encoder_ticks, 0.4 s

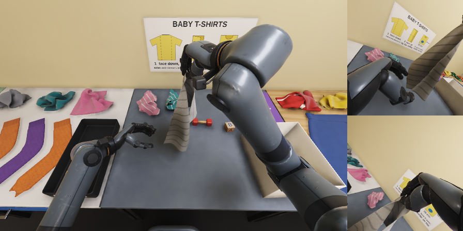R joints 37 25 -25 140 20 -96 34, 506 -43 412, 39 17 -91, 82 38 42, 0, tips 16 44 121, 24 57 124, 6 57 123, -13 53 121. L joints -19 22 -9 133 61 -51 33, 446 90 167, -1 -91 -42, -100 0 0, 49, tips 17 -14 124, 26 -79 125, 6 -80 125, -16 -80 121. Torso joints 687. Base. Head 0 49. Camera 128 0 659, 66 0 -75, 0 -100 0
2464,2337,1761,3643,2278,958,2433,0,16,44,121,24,57,124,6,57,123,-13,53,121,1833,2296,1941,3562,2739,1470,2425,49,17,-14,124,26,-79,125,6,-80,125,-16,-80,121,687,0,0,2048,2049,2602

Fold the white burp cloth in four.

2463,2337,1761,3643,2278,958,2433,0,20,68,109,23,40,117,6,51,120,-13,54,121,1833,2293,1933,3561,2728,1473,2425,49,17,-14,124,26,-79,125,6,-80,125,-15,-79,121,687,0,0,2048,2048,2602
